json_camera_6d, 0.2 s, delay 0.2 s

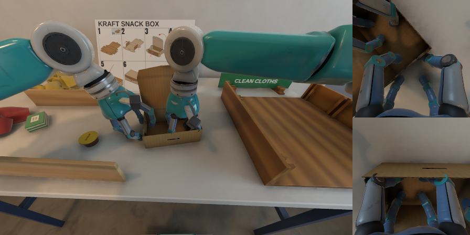R 14 36 354, -2 77 64, -82 -38 42, 41, tips 0 -27 123, 27 0 123, 0 27 123, -24 0 123. L -100 29 333, 37 67 64, 16 63 -76, 48, tips 0 33 122, 30 0 122, 0 -28 121, -30 0 122. Base. Head 0 40. Camera 1068, 0 -77 -64
{"right": {"position": [0.014, 0.036, 0.354], "rotation": [-0.565, 0.523, -0.638, -0.825, -0.376, 0.422], "gripper": 0.041, "thumb": [0.000, -0.027, 0.123], "index": [0.027, 0.000, 0.123], "middle": [0.000, 0.027, 0.123], "ring": [-0.024, 0.000, 0.123]}, "left": {"position": [-0.100, 0.029, 0.333], "rotation": [0.915, -0.384, -0.123, 0.164, 0.633, -0.757], "gripper": 0.048, "thumb": [0.000, 0.033, 0.122], "index": [0.030, 0.000, 0.122], "middle": [0.000, -0.028, 0.121], "ring": [-0.030, 0.000, 0.122]}, "base": [0.000, 0.000, 0.000], "head": [-0.001, 0.700]}

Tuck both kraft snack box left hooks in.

{"right": {"position": [0.013, 0.037, 0.355], "rotation": [-0.575, 0.502, -0.646, -0.817, -0.391, 0.423], "gripper": 0.040, "thumb": [0.000, -0.026, 0.124], "index": [0.027, 0.000, 0.123], "middle": [0.000, 0.027, 0.123], "ring": [-0.025, 0.000, 0.123]}, "left": {"position": [-0.101, 0.025, 0.332], "rotation": [0.915, -0.383, -0.127, 0.160, 0.633, -0.758], "gripper": 0.058, "thumb": [0.000, 0.037, 0.123], "index": [0.036, 0.000, 0.123], "middle": [0.000, -0.036, 0.123], "ring": [-0.036, 0.000, 0.123]}, "base": [0.000, 0.000, 0.000], "head": [0.000, 0.699]}
